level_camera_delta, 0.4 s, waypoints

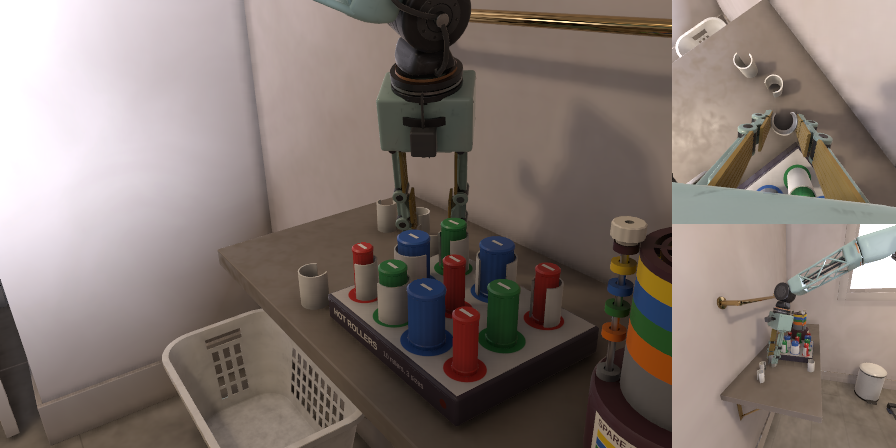R 119 389 826, 6 97 25, 97 0 -25, 47. Camera 439, -3 41 91, 100 7 0

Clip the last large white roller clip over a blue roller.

R499460496500500500490
